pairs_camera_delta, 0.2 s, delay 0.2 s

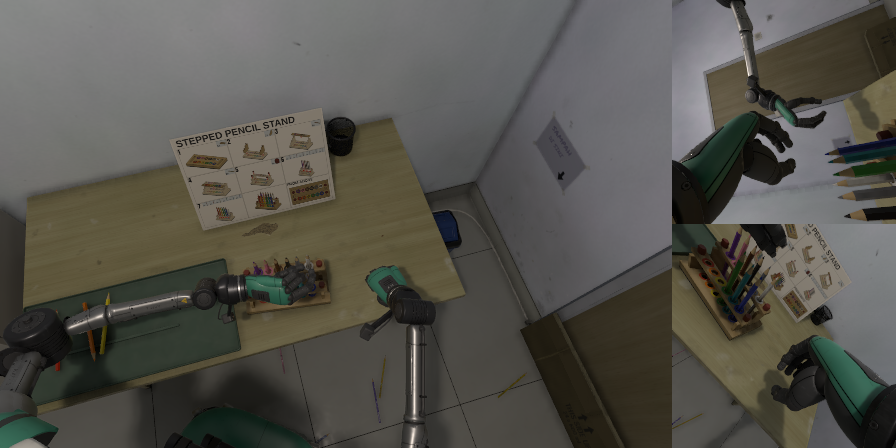R 108 172 1071, 9 38 92, -50 -78 37, 24, tips 15 27 124, 21 66 125, 4 66 126, -13 67 122, -28 69 110. L -72 111 1001, 67 -50 55, -74 -46 48, 16, tips 15 -31 124, 24 -62 125, 7 -62 125, -10 -40 66, -22 -39 60. Base. Camera 1937, 1 -44 -90

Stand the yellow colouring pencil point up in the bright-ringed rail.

R: position x=+0 y=+0 z=+0 grip=+1 thumb thumb_x=+0 thumb_y=+0 thumb_z=+0 index index_x=+0 index_y=+0 index_z=+0 ring ring_x=+0 ring_y=-1 ring_z=+0 little little_x=+0 little_y=+0 little_z=+0 | L: position x=-63 y=-46 z=+33 rotation rx=-9.7 ry=-4.5 rz=+0.5 grip=+1 thumb thumb_x=+0 thumb_y=+0 thumb_z=+0 middle middle_x=+0 middle_y=+0 middle_z=+0 ring ring_x=+0 ring_y=-1 ring_z=-1 little little_x=+0 little_y=+0 little_z=+0
